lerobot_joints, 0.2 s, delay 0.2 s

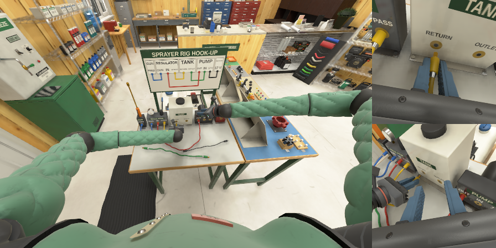R joints 85 50 -115 110 16 -14 -114, 789 -122 230, 54 64 -54, 76 -65 0, 34. L joints 54 31 -95 97 -9 -70 -80, 815 60 56, 86 5 -51, 6 -100 0, 15. Torso joints 927. Base. Head -1 48. Camera 146 -4 834, 66 -1 -75, -2 -100 0
{"right_j1.pos": 84.8, "right_j2.pos": 50.4, "right_j3.pos": -115.3, "right_j4.pos": 110.4, "right_j5.pos": 16.0, "right_j6.pos": -14.4, "right_j7.pos": -113.6, "right_grip.pos": 31, "left_j1.pos": 54.4, "left_j2.pos": 31.0, "left_j3.pos": -95.2, "left_j4.pos": 96.9, "left_j5.pos": -8.8, "left_j6.pos": -69.7, "left_j7.pos": -80.0, "left_grip.pos": 13, "t1.pos": 927.0, "forward.pos": 0.0, "left.pos": 0.0, "turn_left.pos": 0.0, "pan.pos": -1.3, "tilt.pos": 47.9}

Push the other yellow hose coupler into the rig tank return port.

{"right_j1.pos": 84.7, "right_j2.pos": 50.5, "right_j3.pos": -115.3, "right_j4.pos": 110.4, "right_j5.pos": 16.0, "right_j6.pos": -14.3, "right_j7.pos": -113.7, "right_grip.pos": 31, "left_j1.pos": 54.3, "left_j2.pos": 30.8, "left_j3.pos": -95.2, "left_j4.pos": 96.4, "left_j5.pos": -8.7, "left_j6.pos": -69.5, "left_j7.pos": -80.1, "left_grip.pos": 0, "t1.pos": 927.1, "forward.pos": 0.0, "left.pos": -0.1, "turn_left.pos": 0.0, "pan.pos": -1.3, "tilt.pos": 47.9}
